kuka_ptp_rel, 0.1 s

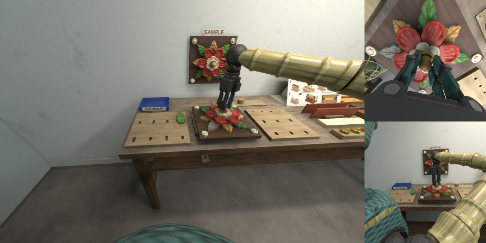R joints 114 29 83 94 -69 -93 -169, 739 -20 87, 0 1 -100, 80 -59 0, 29. Torso joints 413. Camera 133 26 404, 76 24 -60, 30 -96 0

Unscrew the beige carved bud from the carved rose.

PTP_REL {A1 0.11, A2 0.00, A3 -0.14, A4 0.05, A5 0.05, A6 0.16, A7 0.90}
GRIP(39.9)
